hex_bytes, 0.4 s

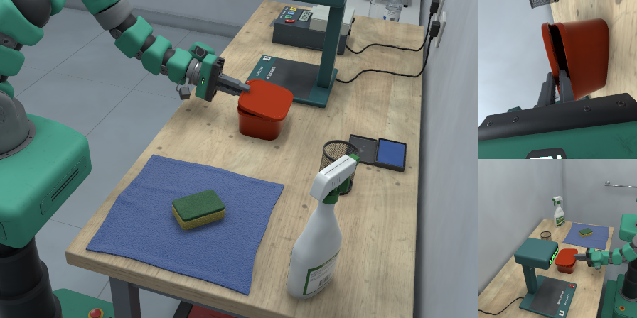R 53 656 1167, 94 19 -28, -18 98 6, 9. Camera 747, 4 60 80, 100 -6 0

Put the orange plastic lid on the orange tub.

8047CE7FE7F17FB80AC8D
